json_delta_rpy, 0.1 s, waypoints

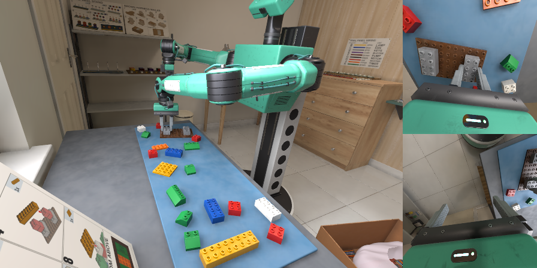R 463 -320 192, 0 -1 -100, 18 98 -1, 110. L 548 -63 38, -1 1 -100, 96 -26 -1, 30. Base. Camera 777 787 401, -40 -82 -40, -91 42 6

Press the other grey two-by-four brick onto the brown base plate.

{"right": {"position": {"x": 0.4, "y": 0.4, "z": -0.2}, "rotation": {"roll": 0.1, "pitch": -0.1, "yaw": 0.0}}, "left": {"position": {"x": -0.4, "y": 0.9, "z": -8.8}, "rotation": {"roll": -0.6, "pitch": -0.3, "yaw": 0.0}, "grip": 0.17}, "base": {"forward": 0.5, "left": 0.2, "turn_left": -0.1}}
